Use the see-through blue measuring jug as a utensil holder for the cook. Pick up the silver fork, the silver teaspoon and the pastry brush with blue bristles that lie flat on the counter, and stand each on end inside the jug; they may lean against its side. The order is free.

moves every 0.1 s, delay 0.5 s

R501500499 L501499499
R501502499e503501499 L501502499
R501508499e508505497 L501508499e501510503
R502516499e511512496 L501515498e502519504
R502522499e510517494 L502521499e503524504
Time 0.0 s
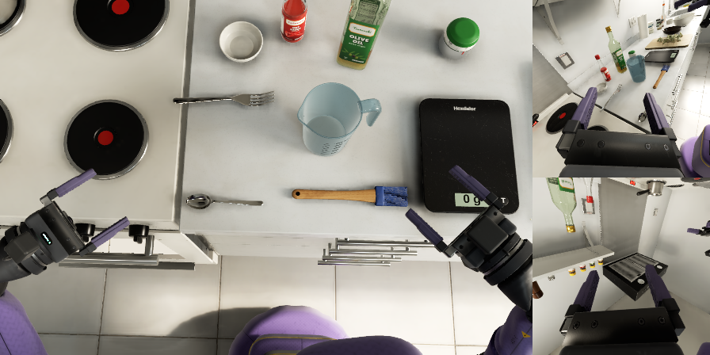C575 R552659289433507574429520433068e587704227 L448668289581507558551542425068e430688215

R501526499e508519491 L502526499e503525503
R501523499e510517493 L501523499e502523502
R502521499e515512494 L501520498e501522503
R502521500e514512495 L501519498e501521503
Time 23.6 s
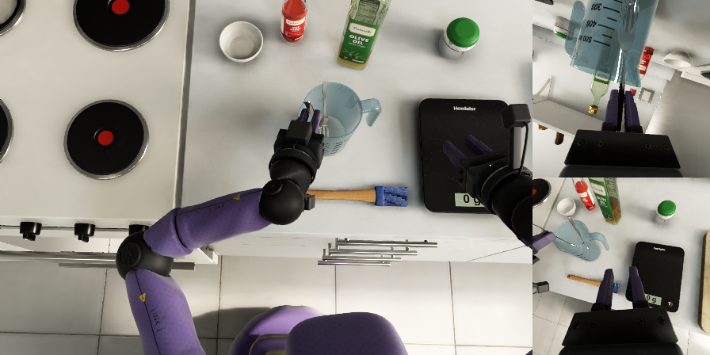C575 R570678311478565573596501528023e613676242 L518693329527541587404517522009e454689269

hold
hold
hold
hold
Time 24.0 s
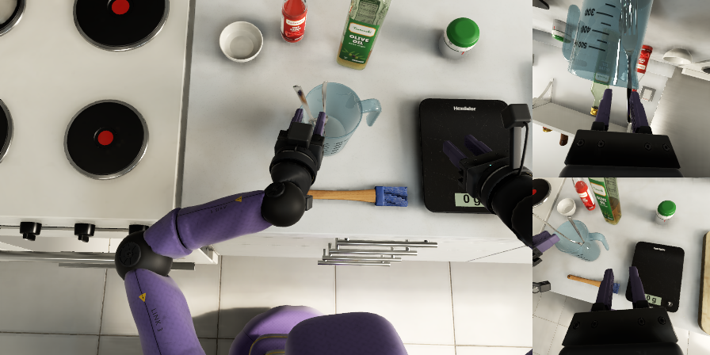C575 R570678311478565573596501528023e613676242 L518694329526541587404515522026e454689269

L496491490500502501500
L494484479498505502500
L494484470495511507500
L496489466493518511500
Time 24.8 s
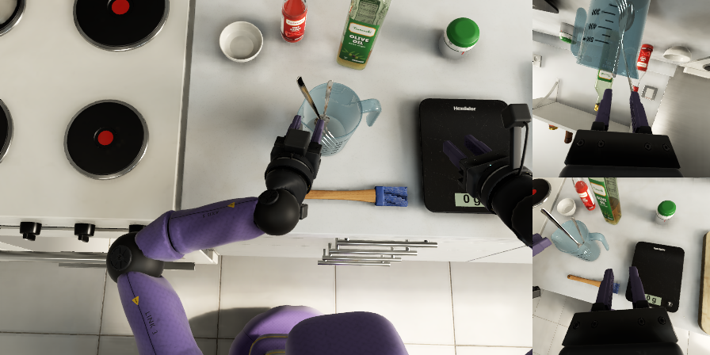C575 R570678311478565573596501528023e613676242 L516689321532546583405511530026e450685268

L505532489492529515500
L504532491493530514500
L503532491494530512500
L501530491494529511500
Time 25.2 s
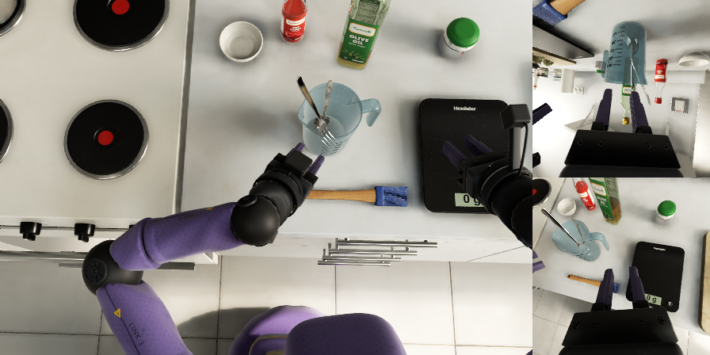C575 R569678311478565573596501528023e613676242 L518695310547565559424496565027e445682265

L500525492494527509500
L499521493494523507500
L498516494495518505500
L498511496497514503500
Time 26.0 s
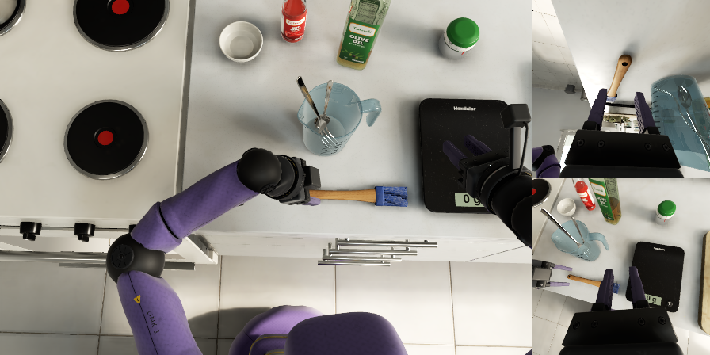C575 R570678311478565573596501528023e613676242 L520720304548588503497499600040e453687269

L500506499
L502513499
L501513498e502504500
L500510498e501502500
L499506498
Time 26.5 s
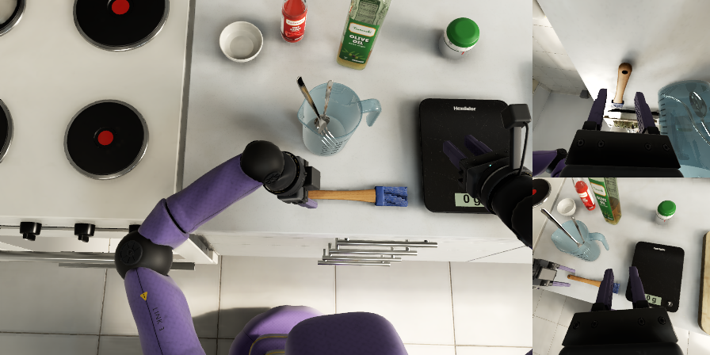C575 R570678311478565573596501528023e613676242 L520721303547588498504501600040e454688269

L499503498
L499501499
hold
hold
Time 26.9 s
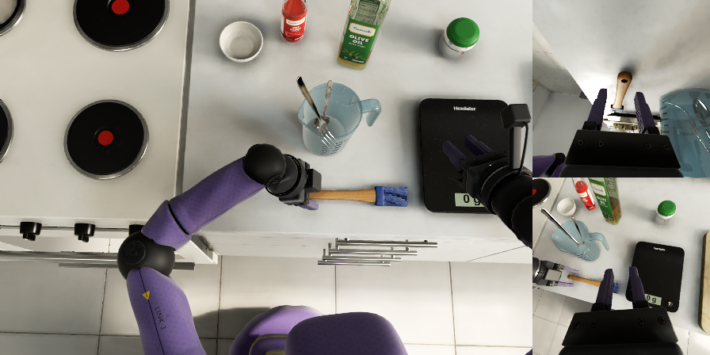C575 R570678311478565573596501528023e613676242 L521726303547588498504500600040e455689269

L499500499500500500460
hold
hold
hold
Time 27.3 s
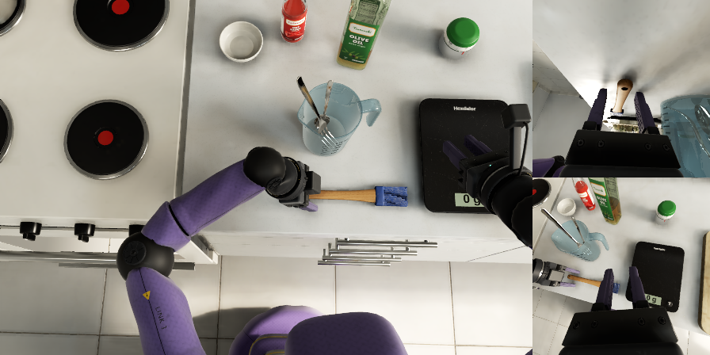C575 R570678311478565573596501528023e613676242 L521728303547588498504500600040e455690269

hold
hold
hold
hold
L498492501505503501500
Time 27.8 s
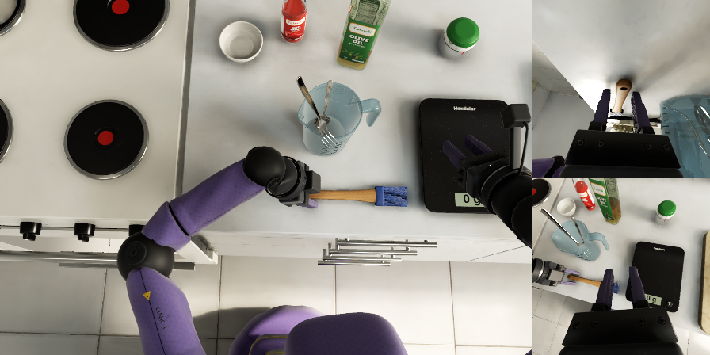C575 R570678311478565573596501528023e613676242 L521728303547588498504500600017e455690269

L496483505511507502500
L493472509516511503500
L492465511519514504500
L491459513522516505500
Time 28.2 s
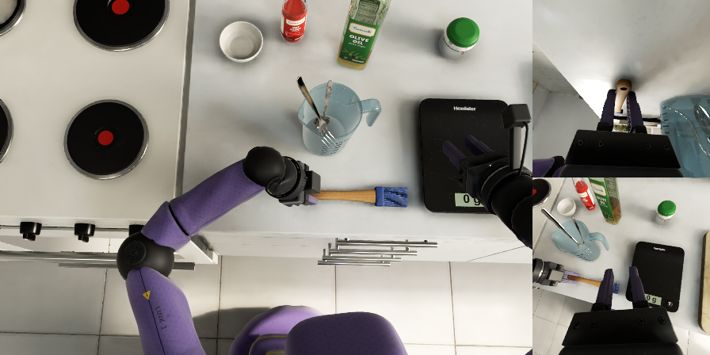C575 R570678311478565573596501528023e613676242 L521728303547588498504500600016e455690269

L491455515524517506500
L492454516525517506500
L494455516525517506500
L496455517526517506500e502480500
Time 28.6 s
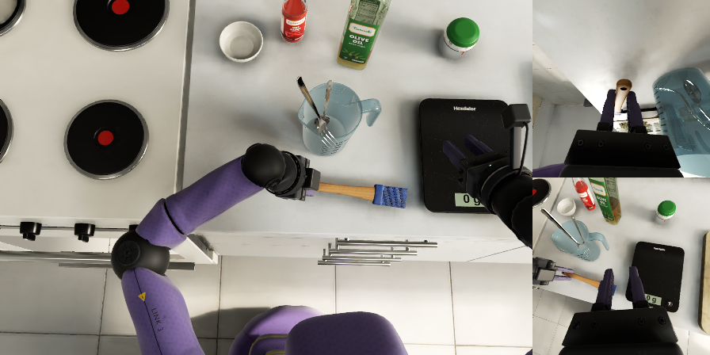C575 R570678311478565573596501528023e613676242 L519717307543590511520479596016e453684269

L497455518526517506500e502481499
L497455518525517506500
L498456519525516507500
L500456518526516507500
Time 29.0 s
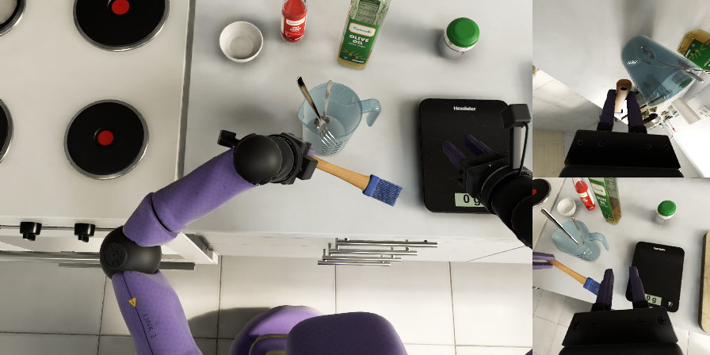C575 R570678311478565573596501528023e613676242 L516697315540586533547450573016e452675269

L500457517526516507500
L500461516525516508500
L500467515525516509500
L501475511522515509500
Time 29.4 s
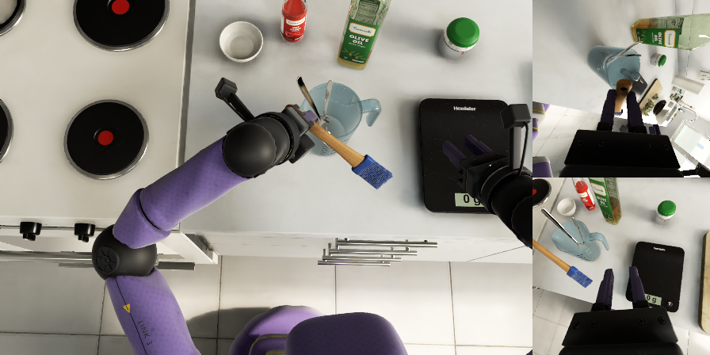C575 R569678311478565573596501528023e613676242 L515677323543573553567435535016e453667269

L502485508519513509500
L502493505515511508500
L502498502511509506500
L501499500506505503500
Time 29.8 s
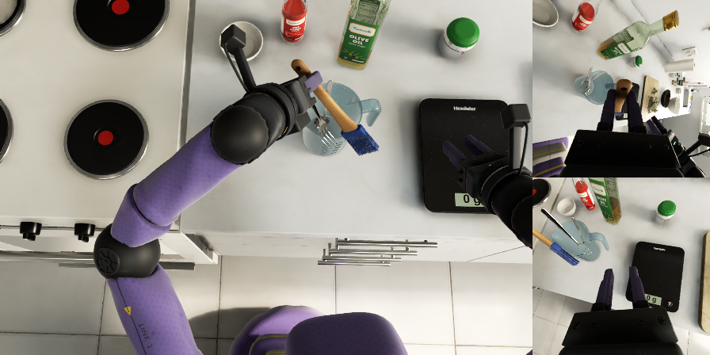C575 R570678311478565573596501528023e613676242 L515660331550556566579439492016e455663269

hold
hold
L502503500504504504500
L505506501508509507500
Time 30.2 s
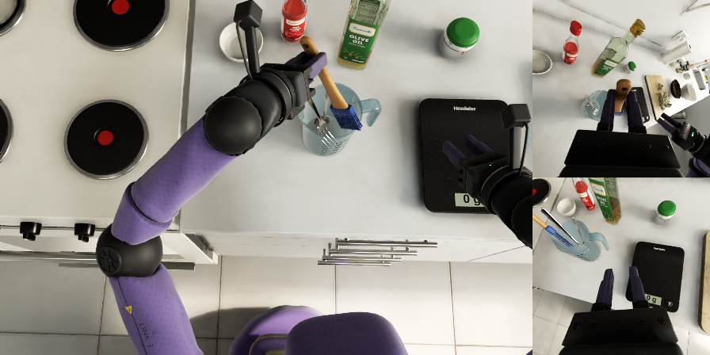C575 R570678311478565573596501528023e613676242 L517656335555547569582455465016e455664269

L508509501510511508500
L509513500509511508500
L512517498508511508500
L514520497507511509500
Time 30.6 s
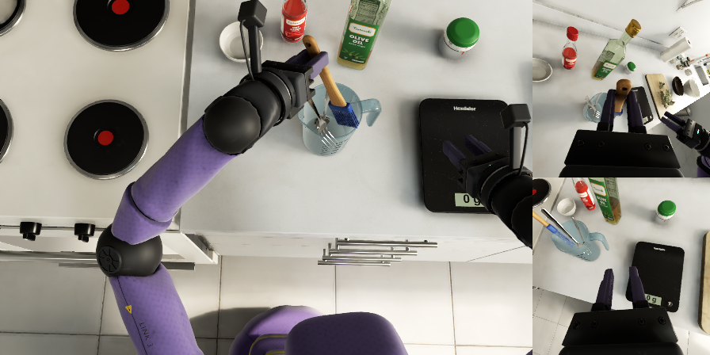C575 R570678311478565573596501528023e613676242 L517657335556546569582459460016e456665269

L515523497505509509500
L516524498504508508500e508505504
L515525498503507508500e510506504
L514525498502505508500
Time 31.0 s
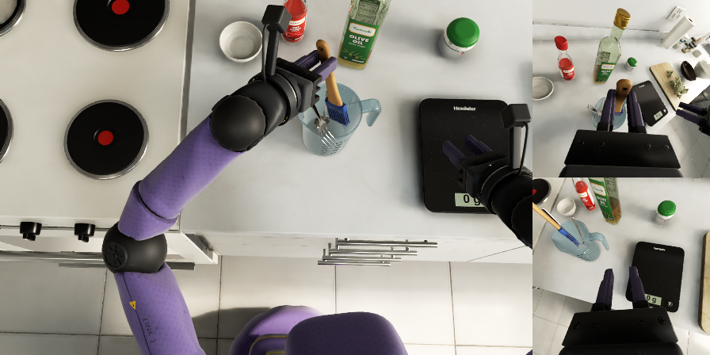C575 R570678311478565573596501528023e613676242 L522662336562544565578476442016e457668270

L513525499501503508500
L511524499501502507500
L509519499500501506500
L506513499500501505516
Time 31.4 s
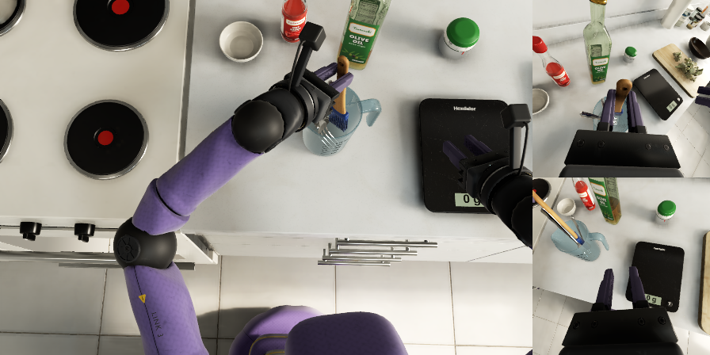C575 R570678311478565573596501528023e613676242 L529673336564548560572490431016e460671272

L502506499
hold
hold
hold
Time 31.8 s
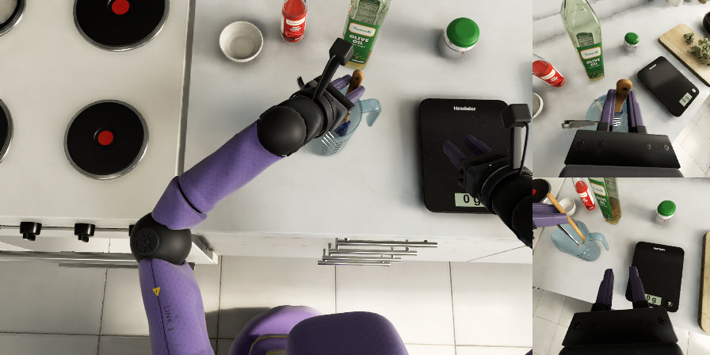C575 R570678311478565573596501528023e613676242 L535683336561554558570498429016e463674273

hold
L494492493
L488484488
L483476483
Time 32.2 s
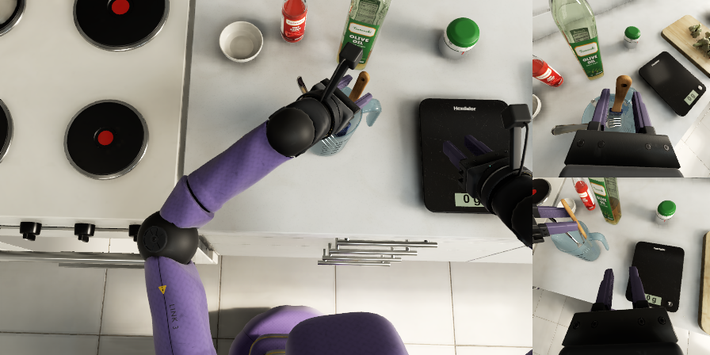C575 R570678311478565573596501528023e613676242 L536686336559556558570501428032e466674274

L480470480500500500518
L478467478
L478466477500500500536
L480469479
L483474483
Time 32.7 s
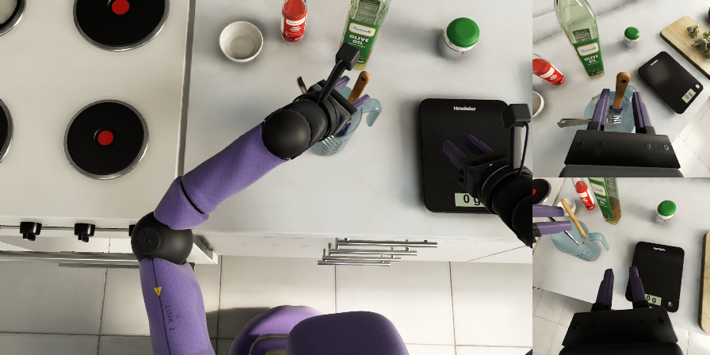C575 R570678311478565573596501528023e613676242 L533681333559556558570501428032e461672272

L489484489
hold
hold
hold
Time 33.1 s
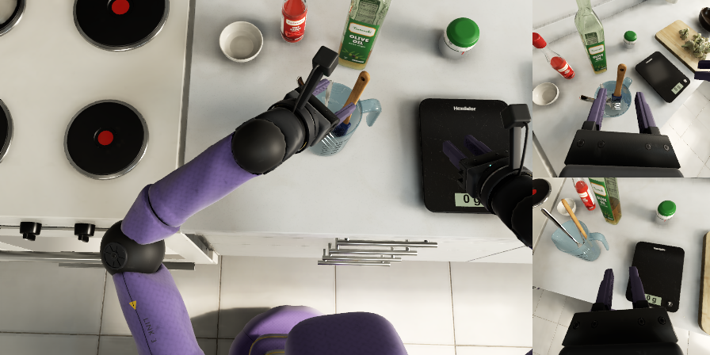C575 R570678311478565573596501528023e613676242 L524667324559555559570501428055e453666268

hold
hold
hold
hold
